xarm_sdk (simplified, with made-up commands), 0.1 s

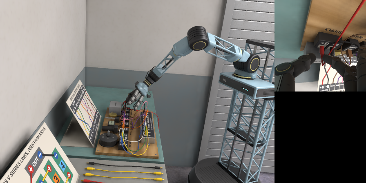R 824 -278 913, 71 2 -70, 6 100 8, 16, tips 0 -23 175, 30 103 174, 0 16 176, -30 94 176. Base. Camera 1511 1387 1612, -39 -86 -32, -92 38 8
arm.set_servo_cartesian([823.6, -278.3, 913.0, 173.4, 45.2, 172.1])
arm.set_gripper_position(89)
arm.move_thumb(0.0, -23.3, 175.2)
arm.move_index(30.3, 102.5, 173.7)
arm.move_middle(0.0, 16.0, 176.1)
arm.move_ring(-30.3, 94.3, 176.2)
base.move(0.0, 0.0, 0.0)

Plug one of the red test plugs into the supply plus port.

arm.set_servo_cartesian([785.3, -292.7, 941.1, 173.6, 44.5, 172.2])
arm.set_gripper_position(97)
arm.move_thumb(0.0, -23.7, 175.7)
arm.move_index(30.3, 107.9, 170.0)
arm.move_middle(0.0, 17.6, 177.1)
arm.move_ring(-30.3, 94.1, 176.2)
